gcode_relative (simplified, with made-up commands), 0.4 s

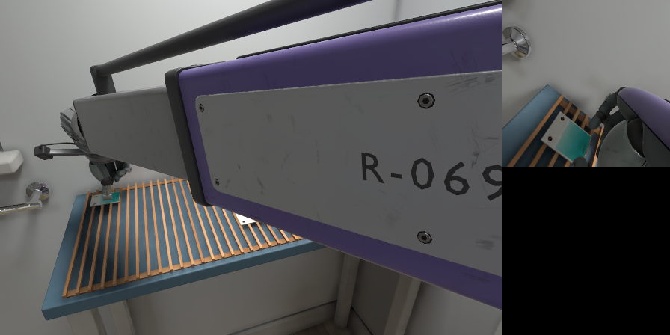R 826 318 31, -1 0 -100, 100 -1 -1, 19, tips 16 21 107, 17 73 105, 7 35 85, -9 31 77, -18 32 69. Base. Camera 147 208 396, 84 -29 -45, -33 -94 -1

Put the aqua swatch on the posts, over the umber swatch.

G91 G1 X0.8 Y0.2 Z-5.1 A0.4 B-0.4 C-0.1 S24.4
M100 (thumb) -0.1 0.4 -0.5
M100 (index) 0.0 0.0 -1.5
M100 (middle) 0.0 -0.4 0.5
M100 (ring) 0.1 0.6 0.8
M100 (little) 0.2 0.4 0.0
